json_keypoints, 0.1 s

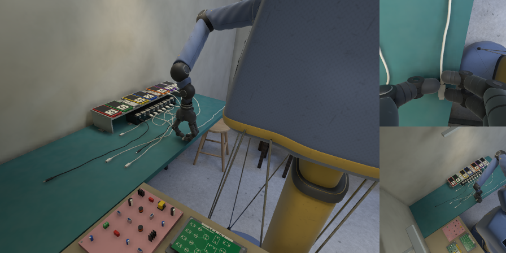R 452 -147 18, 0 0 -100, -100 -4 0, 3, tips 0 -16 158, 15 7 159, -15 13 159. Base. Camera -7 686 629, 40 -77 -49, -87 -49 5
{"arm": {"points": [452.9, -147.7, 137.7, 464.2, -146.9, 17.7, 440.8, -147.8, 17.7], "thumb": [0.0, -15.9, 157.7], "index": [15.2, 6.6, 159.4], "middle": [-15.2, 13.4, 159.2]}, "base": [0.0, 0.0, 0.000]}

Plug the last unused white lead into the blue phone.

{"arm": {"points": [474.9, -152.4, 163.5, 484.4, -152.7, 43.5, 464.5, -151.2, 43.6], "thumb": [0.0, -4.9, 151.4], "index": [15.2, -2.4, 154.0], "middle": [-15.2, 4.7, 154.9]}, "base": [0.0, 0.1, 0.000]}
